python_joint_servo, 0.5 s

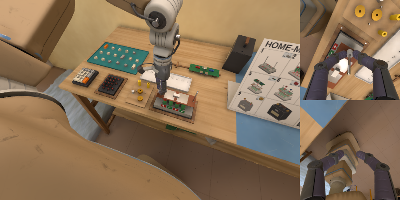R joints 146 39 -122 130 -67 33 -63, 302 -268 222, 0 0 -100, -50 -86 0, 25, tips 0 -21 146, 0 21 147. L joints 115 23 -121 105 -64 16 39, 392 204 96, 0 -1 -100, 65 76 -1, 9, tips 0 13 146, 0 -13 146. Torso joints 464. Base. Head 35 56. Camera 83 40 522, 46 32 -83, 57 -82 0
right.servo_j([2.550, 0.675, -2.137, 2.276, -1.170, 0.584, -1.102])
right.gripper.move(0.025)
right.move_thumb(0.000, -0.021, 0.146)
right.move_index(0.000, 0.021, 0.147)
left.servo_j([2.012, 0.404, -2.104, 1.829, -1.111, 0.275, 0.686])
left.gripper.move(0.009)
left.move_thumb(0.000, 0.013, 0.146)
left.move_index(0.000, -0.013, 0.146)
torso.move(0.464)
base.move(0.000, 0.000, 0.000)
head.move(0.608, 0.970)

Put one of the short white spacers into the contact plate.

left.servo_j([2.071, 0.512, -2.109, 1.906, -1.147, 0.290, 0.731])
left.gripper.move(0.034)
left.move_thumb(0.000, 0.026, 0.146)
left.move_index(0.000, -0.026, 0.146)
